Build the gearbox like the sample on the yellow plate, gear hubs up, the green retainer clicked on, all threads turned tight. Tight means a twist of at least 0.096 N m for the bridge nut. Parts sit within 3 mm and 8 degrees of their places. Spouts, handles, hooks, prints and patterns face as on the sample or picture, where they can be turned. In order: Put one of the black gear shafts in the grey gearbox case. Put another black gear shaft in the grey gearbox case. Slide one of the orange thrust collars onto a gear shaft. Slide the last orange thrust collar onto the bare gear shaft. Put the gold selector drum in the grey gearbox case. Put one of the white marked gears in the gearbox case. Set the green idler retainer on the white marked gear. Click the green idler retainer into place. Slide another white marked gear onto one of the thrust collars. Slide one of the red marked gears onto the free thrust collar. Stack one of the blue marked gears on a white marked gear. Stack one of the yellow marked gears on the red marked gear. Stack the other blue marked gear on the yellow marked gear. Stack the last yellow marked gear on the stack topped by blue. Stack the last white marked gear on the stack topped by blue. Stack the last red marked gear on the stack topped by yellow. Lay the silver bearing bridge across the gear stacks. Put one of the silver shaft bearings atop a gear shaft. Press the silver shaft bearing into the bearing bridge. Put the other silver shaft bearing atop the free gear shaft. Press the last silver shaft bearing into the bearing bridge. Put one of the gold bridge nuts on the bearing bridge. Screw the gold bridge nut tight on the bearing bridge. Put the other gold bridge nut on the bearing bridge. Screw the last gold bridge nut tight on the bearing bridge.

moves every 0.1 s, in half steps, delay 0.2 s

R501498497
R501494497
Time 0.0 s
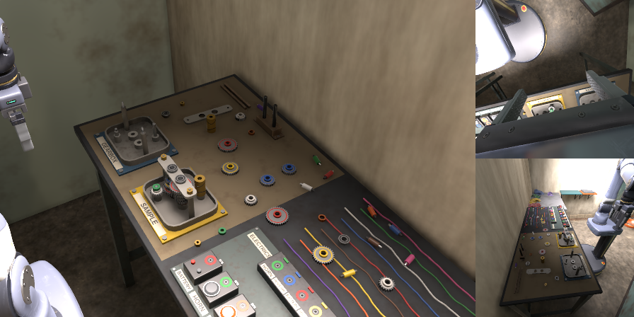C541 R384665453500600499444501583110e399584374

R502480499e500482500
R502464499e500464500
R501456497e500456500
R501458497e500458500
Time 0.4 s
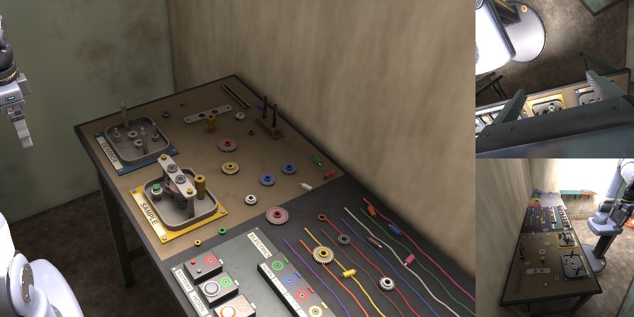C541 R384661453500600499444501583110e399580374

R501466497e501462502
R502482499e501476502
hold
hold
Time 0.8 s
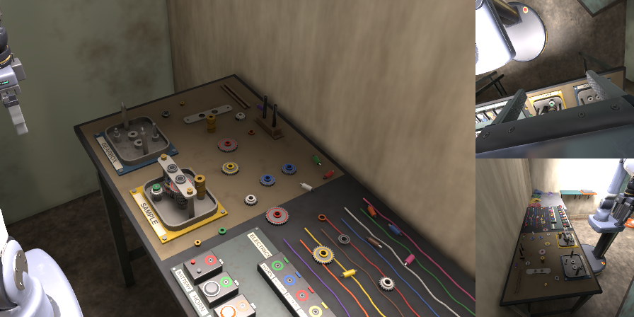C541 R384654453500600499444501583110e399572374

hold
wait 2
B504503500
B513509499
R503500501 B523517499
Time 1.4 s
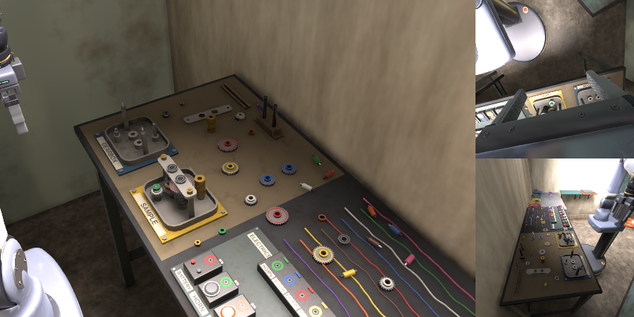C541 R384654453500600499444501583110e399573374

B533524499
B540529498
B546533498
B550536498
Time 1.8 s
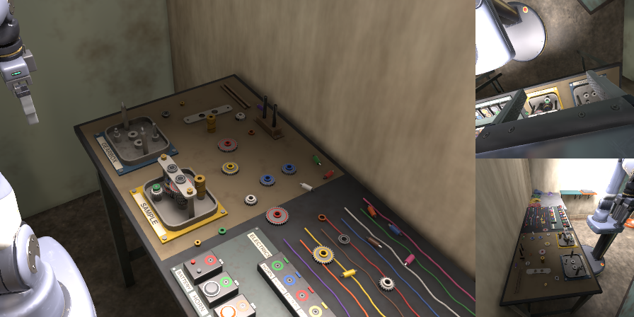C541 R388654463501600500445501583110e403573384

B552538498
B550537498
B546534498
B541530498
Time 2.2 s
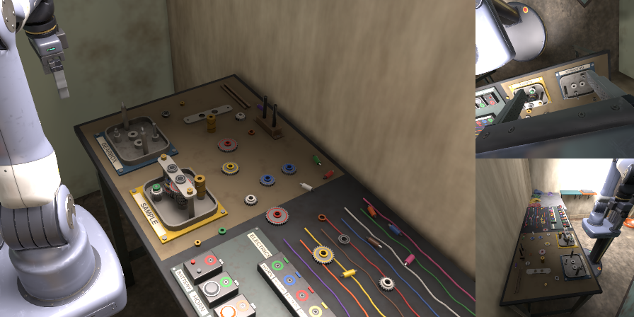C541 R400654492500600499445501584110e415573415

B533524498
B525518499
B515511500
hold
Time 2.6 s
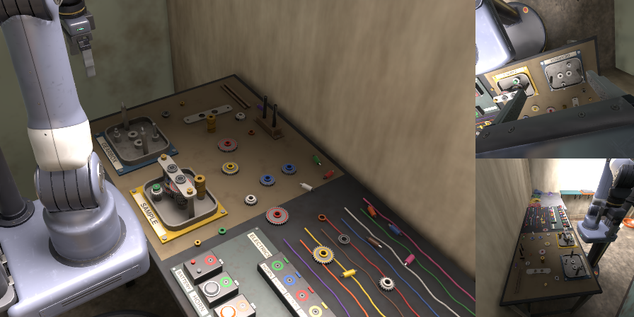C541 R408654511500600499446501584110e422573432

hold
hold
hold
hold
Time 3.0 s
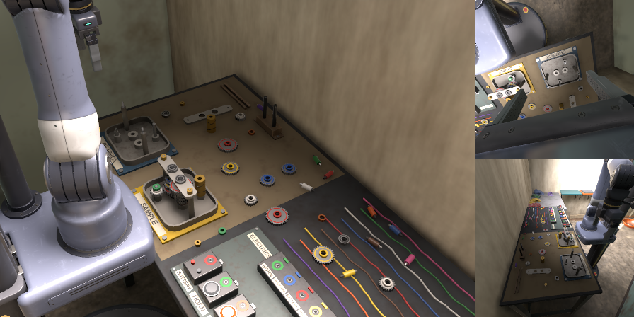C541 R409654513500600499446501584110e423573434

hold
hold
R513504502500502500460
R529510507500506500460
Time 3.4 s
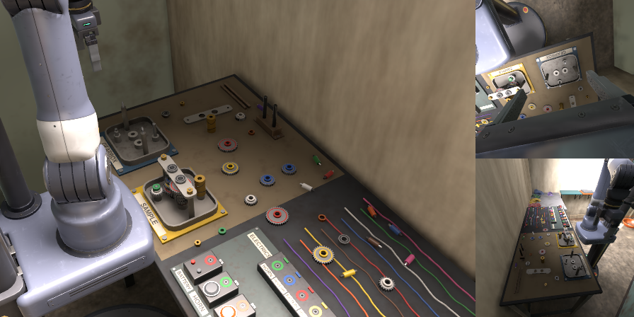C541 R409654514500600499446501584110e423573434

R554520516500514500460
R577528525500518500460
R593534529500522500460
R598536531502524499460
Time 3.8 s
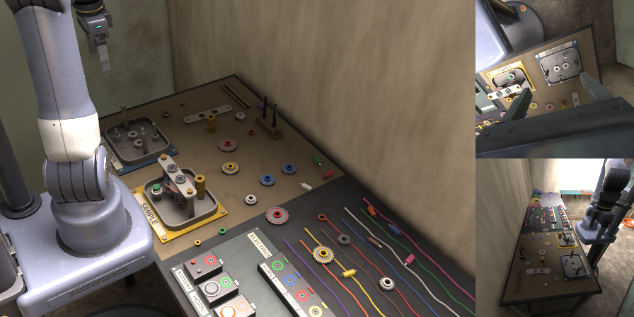C541 R419658517500600499453501588079e424573438

R599538533502524499460
R599538533502524499463
R599538533502522499500
R601536532502522499500
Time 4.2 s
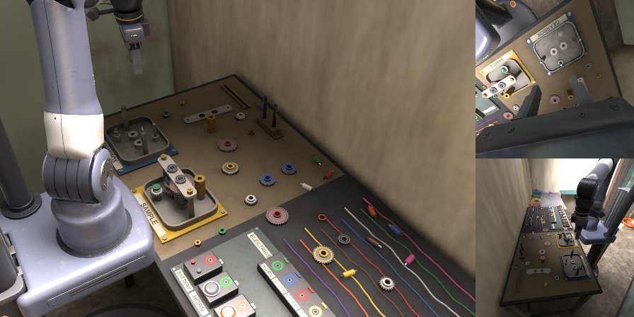C541 R441666525500600499470501595043e429576448

R602538534500524500500
R602538534499524498500
R599538533501524497500
R599538533502524499500
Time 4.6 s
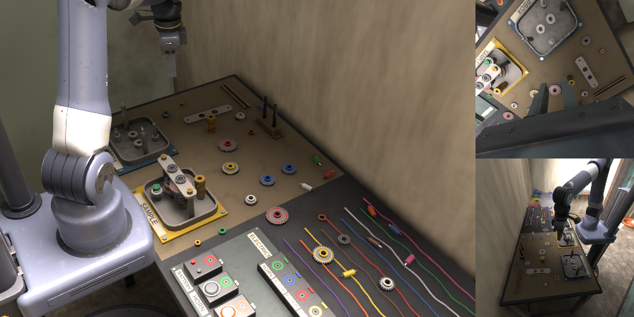C541 R462675533499600499487501599024e438581461

R598536531502524499500
R601538532502524499500
R599538533502524499500
R599538533502524499500
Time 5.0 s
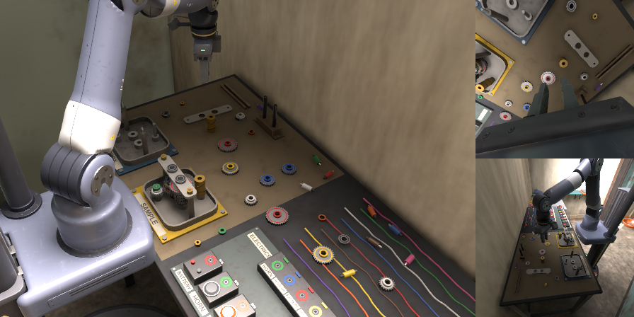C541 R481682539500600499503501600024e447588469

R597536532501524497500
R597538532501524497500
R589534530500522500500
R580530525502522499500
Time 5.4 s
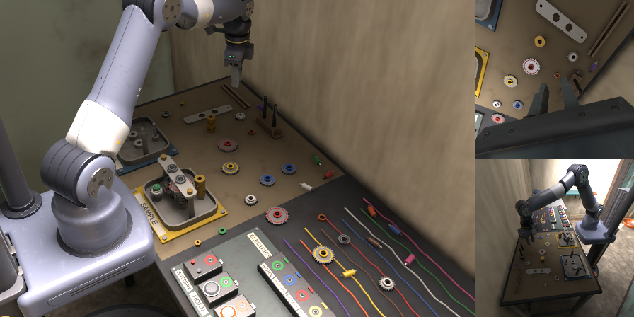C541 R506692548500600500523500597024e463605481

R565528519502518499500
R551524515502514499500
R535522511
R521520505
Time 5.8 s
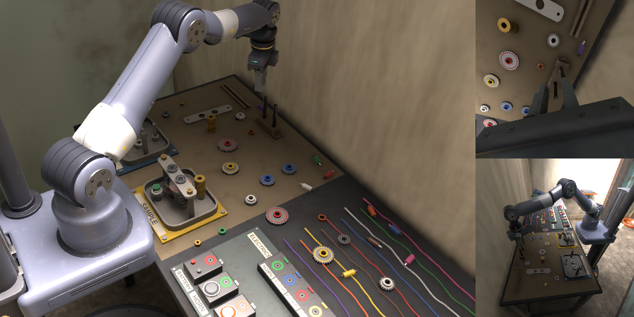C541 R519698553500600500536500593024e471616486

R510512501
hold
hold
hold
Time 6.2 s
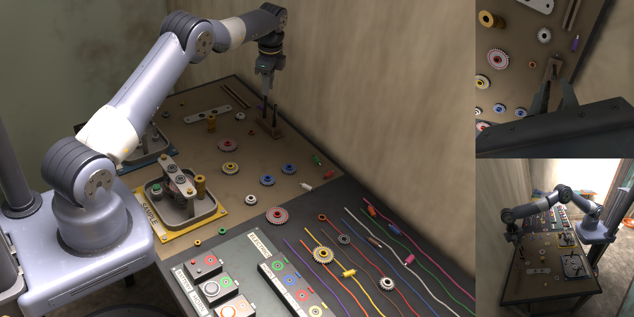C541 R524702555500600500537500593024e474624488

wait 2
R499496494
hold
R498496496500502500500
hold
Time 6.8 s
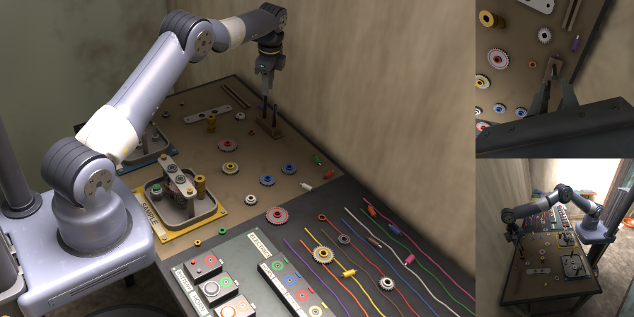C541 R523701554500600500537500593024e474623488

hold
R497512499
R495526503
R494536501
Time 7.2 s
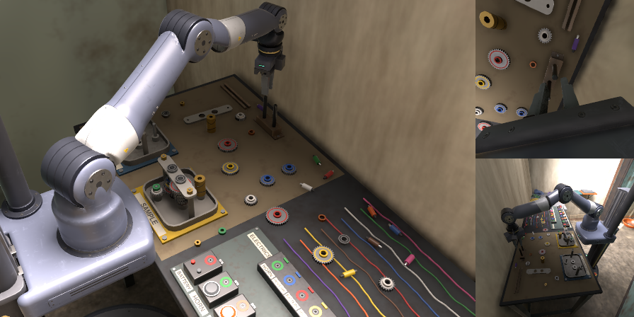C541 R523701554500600500538500593024e474623488

R497540499
R501536497
R501530497
R498516496
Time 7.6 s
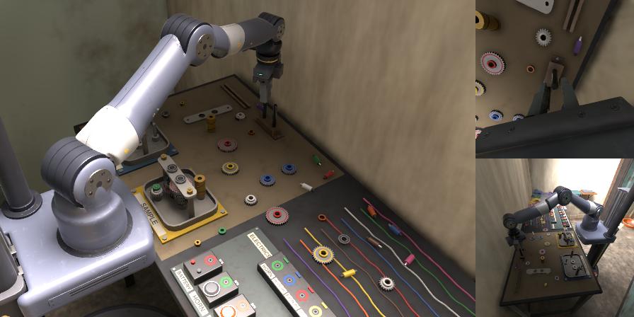C541 R523711555500600500538500593024e475627490

hold
hold
R501496497500500500475
hold
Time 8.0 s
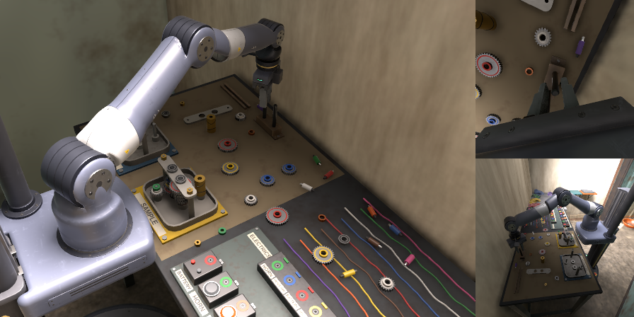C541 R522713555500600500538500593024e475628490

hold
hold
hold
hold
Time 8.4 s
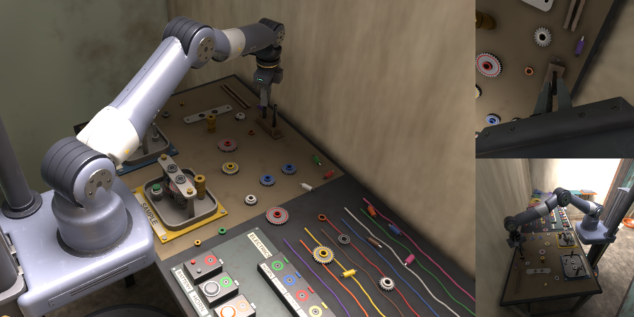C541 R523713555500600500538500593010e475628490

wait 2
R499486498
R499470498
R498452496
R494442497
R476444493
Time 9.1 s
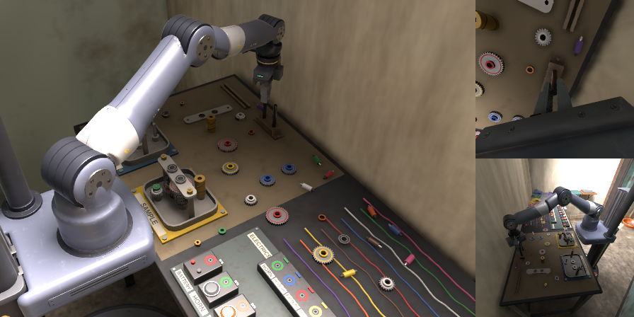C541 R522707555500600500538500593010e474625489

R452450487
R423466480
R400482474
R392492472
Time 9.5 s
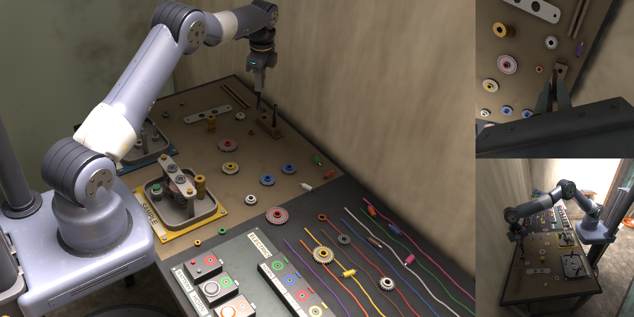C541 R513698553500600500538500593010e468613486

R394492473
R400494474
R407494475
R421496479
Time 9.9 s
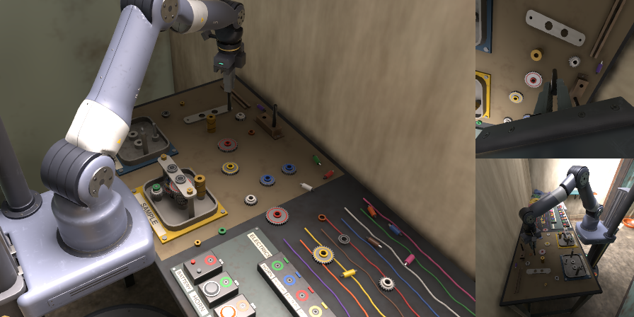C541 R490697547500600500538500593010e455599481

R426498481
R416500479
R402500473
R394502471
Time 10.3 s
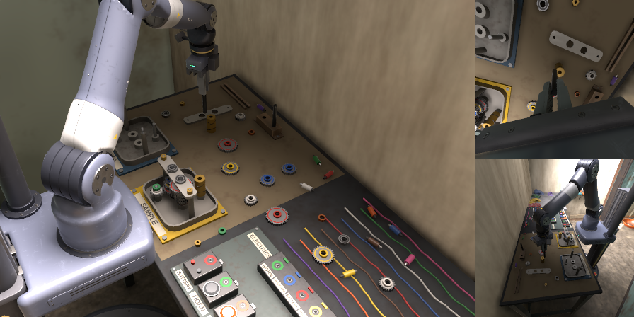C541 R472697543500600500538500593010e446593477

R392502472
R391504475
R394504473
R403504475
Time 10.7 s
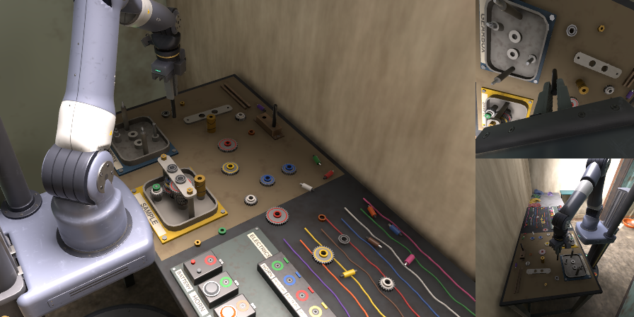C541 R448698537501600500538500593010e435587472

R415502478
R428508480
R439512483
R460518490
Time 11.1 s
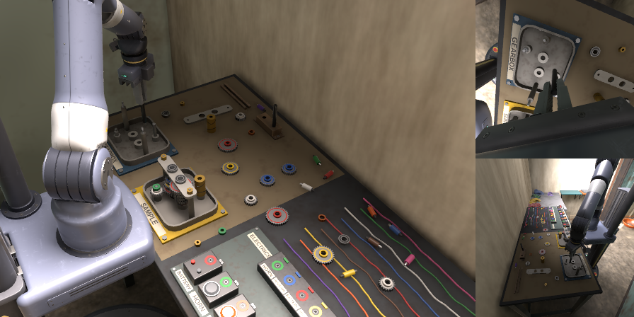C541 R431699533501600500538500593010e428585470

R478520494
R491514496
hold
hold
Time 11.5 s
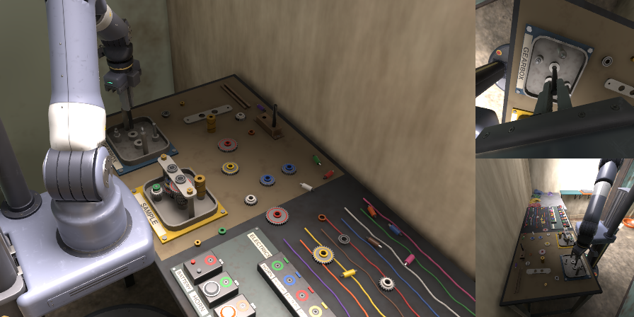C541 R423703531500600500538500593010e424585471

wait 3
R504498498
hold
R502498499
hold
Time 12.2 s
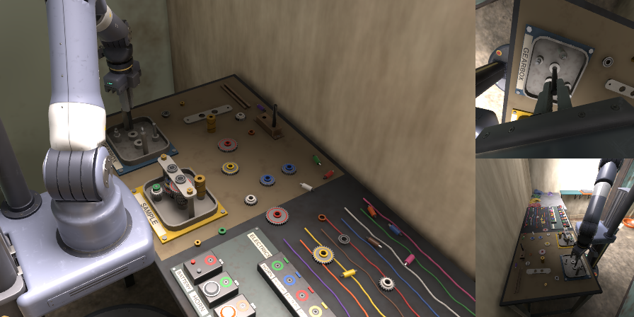C541 R424703531500600500538500593010e424586471

hold
R501512497
R503526496
R503526496
R501520497
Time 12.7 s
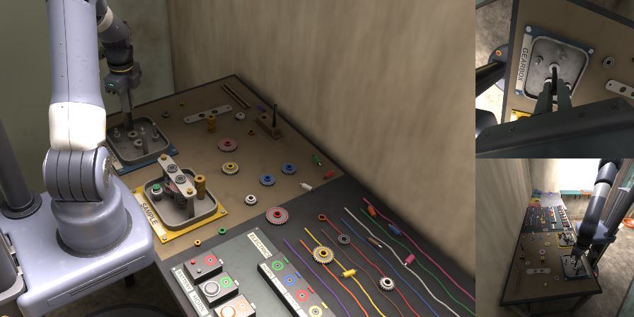C541 R424706531500600500538500593010e424587473

R501516497
R501516497
R501514497
R499510498
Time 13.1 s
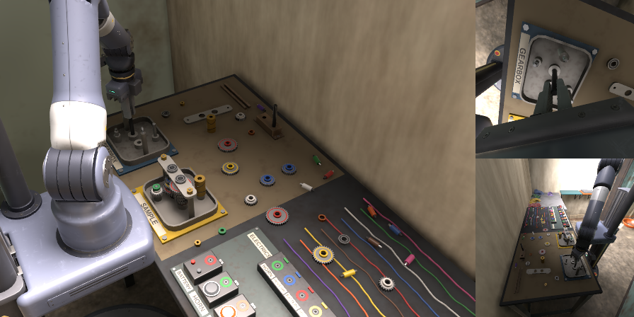C541 R424711531500600500538500593010e424589475

R501506497
hold
hold
R501502497498500501513
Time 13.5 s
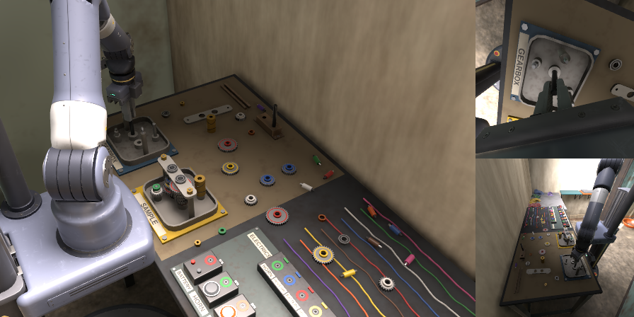C541 R424712531500600500538500593010e424589476

hold
hold
hold
hold
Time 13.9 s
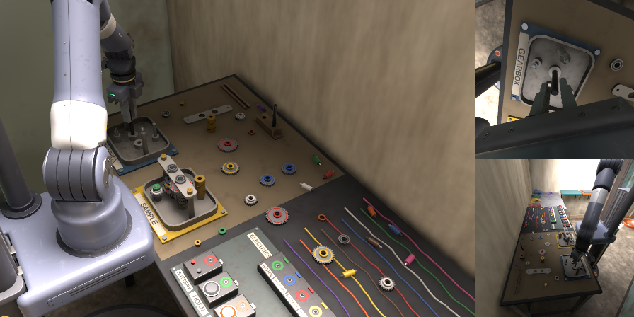C541 R424712531500600499538501593023e425589477

hold
R500484500
R502468499
R504444498
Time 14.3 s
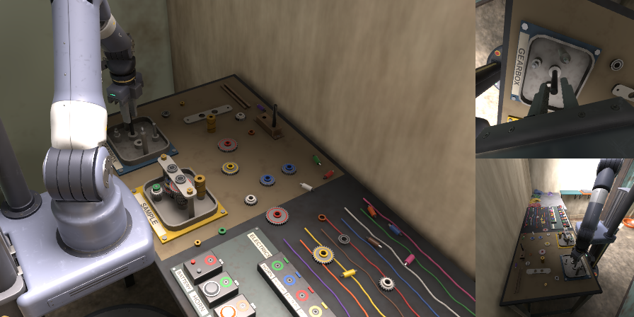C541 R424711531500600499538501593023e425589476

R512430501
R538440502
R566462505
R591484508
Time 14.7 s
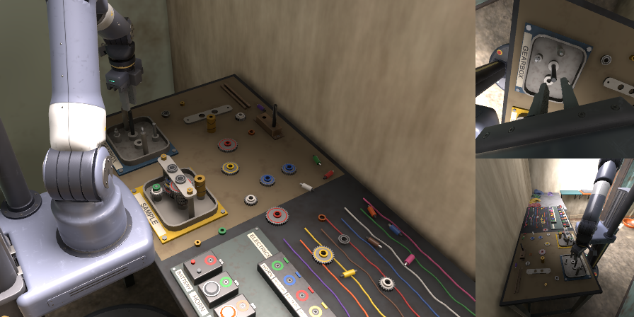C541 R427699532500600500538500593023e426584469

R604494512
R610498511
R612500510
R612500510
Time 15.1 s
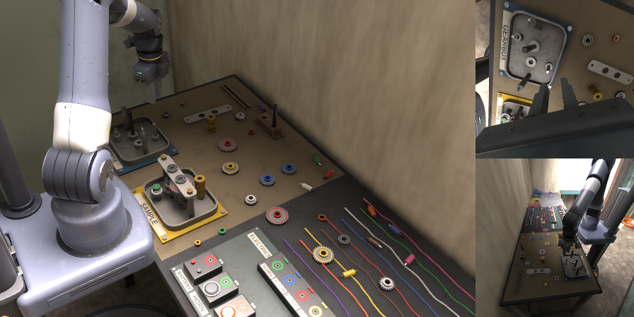C541 R449697534499600499538501593023e435586470

R612500510
R612498510501498497500
R612498510
R612498510502500499500
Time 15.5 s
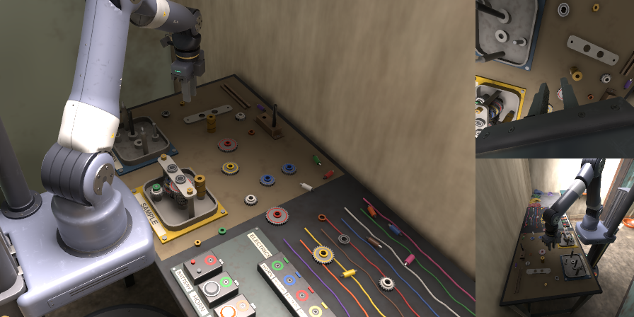C541 R470697537499600499538501593023e444589473

R610500511
R610500511
R612498510
R609498509
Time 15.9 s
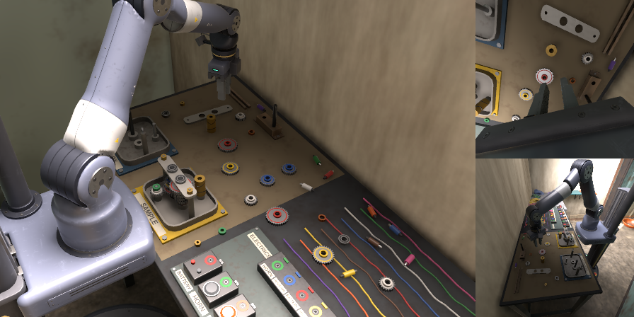C541 R498697540499600500537500593023e459598477

R609500509
R602506509
R589512509
R559518504
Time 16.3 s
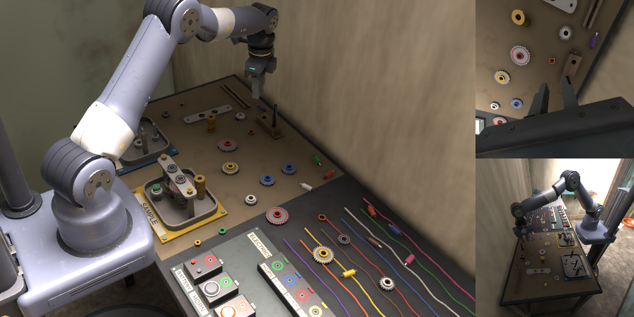C541 R521697543499600500537501593023e472611481

R528520501
R506512499
hold
R499498498
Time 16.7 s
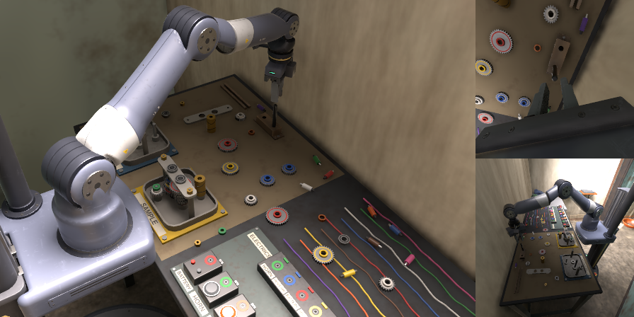C541 R530701544499600500537500593023e477619483

hold
R499502498
R498514496
R498526496
R499536498
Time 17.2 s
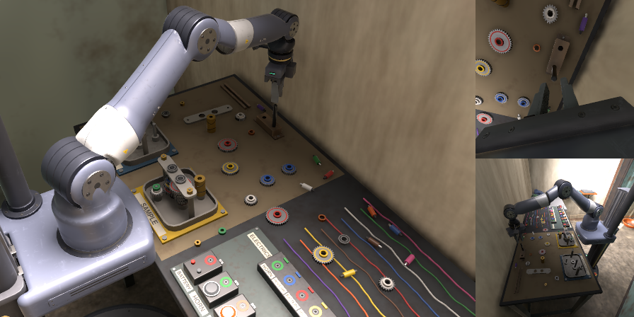C541 R530701544500600500537500593023e477619483

R499540498
R499536498
R498528496
R499516498
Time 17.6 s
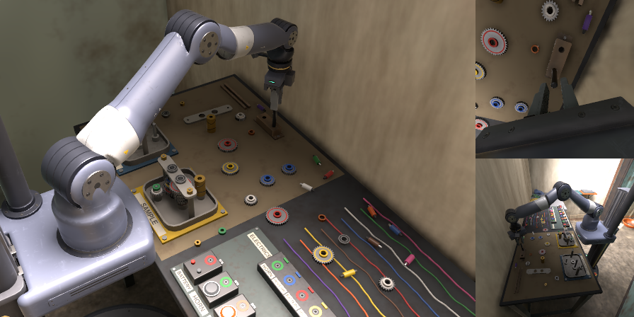C541 R530709544500600500537500593023e478622484

hold
hold
R498498496500500500476
hold
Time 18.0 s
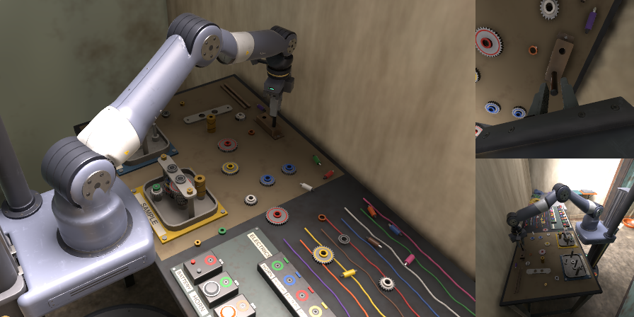C541 R530713544500600500537500593023e479624485

hold
hold
hold
hold
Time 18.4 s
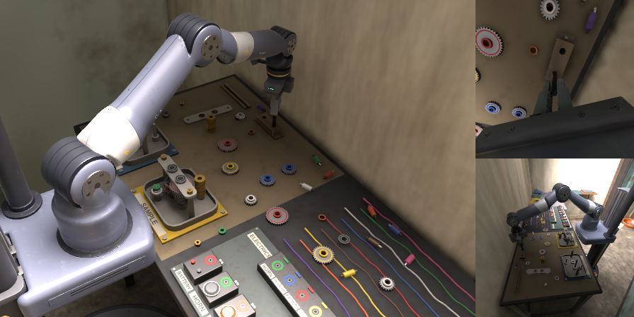C541 R530713544500600500537500593011e479623485

hold
hold
R498496496
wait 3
R499484498
R499470498
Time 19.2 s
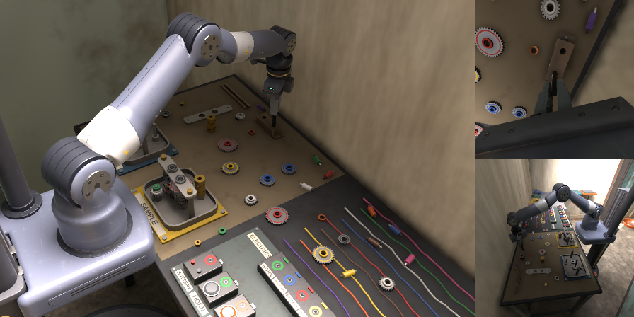C541 R529713544500600500537500593011e479623484

R498456496
R495448496
R478450494
R459458491
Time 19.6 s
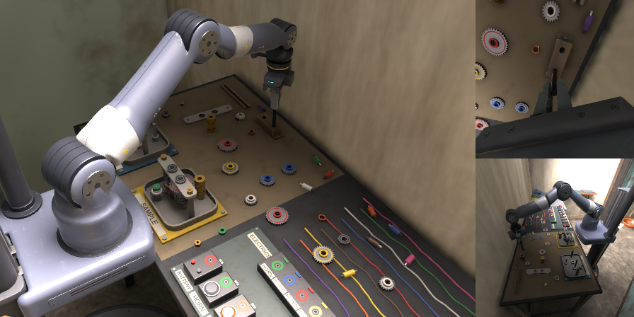C541 R529707544500600500537500593011e478621484

R445474486
R434488483
R416496479
R401496476
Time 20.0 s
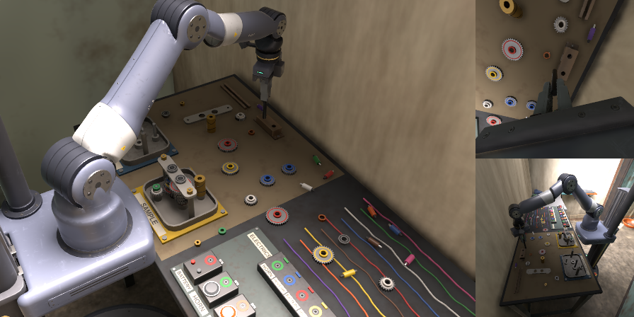C541 R518699542500600500537500593011e470608480

R394496473
R392496472
R391496475
R391496475
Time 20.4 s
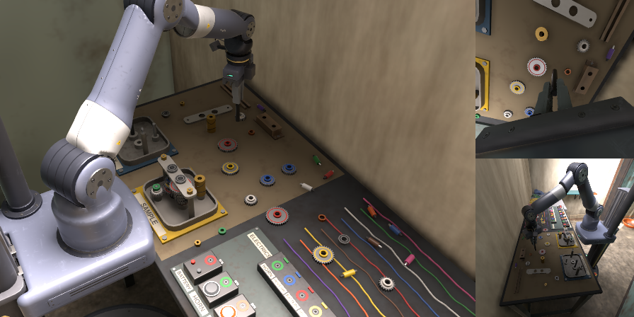C541 R496699536500600500537500593011e458596475

R393498474
R391498475
R394498476
R394498476
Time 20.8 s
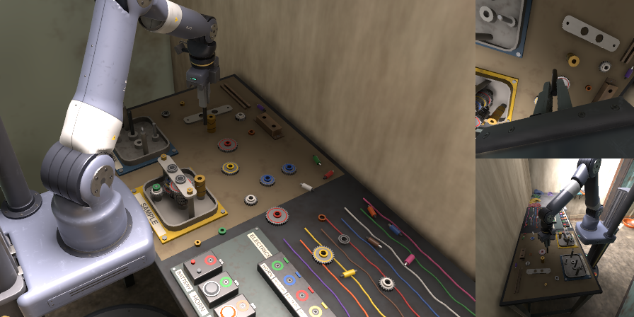C541 R472699531500600500537500593011e446588471

R408498477
R421498479
R440500485
R450502488
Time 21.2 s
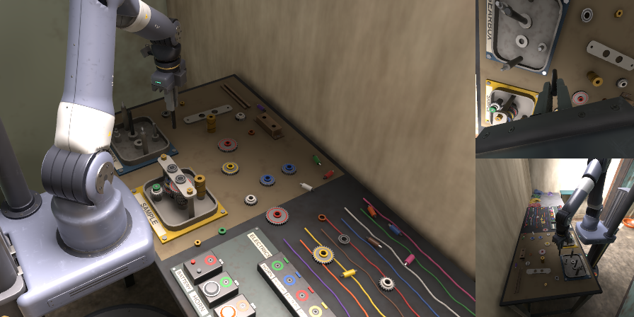C541 R452699526500600500537500593011e436584466

R447504486
R436506482
R434512483
R440514485
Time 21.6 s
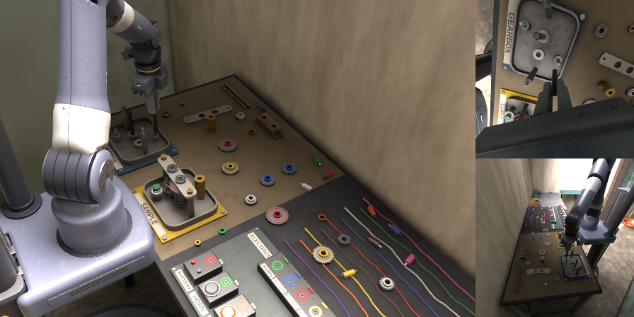C541 R439701524500600500537500593011e431582465

R458518489
R477520492
R494514497
hold
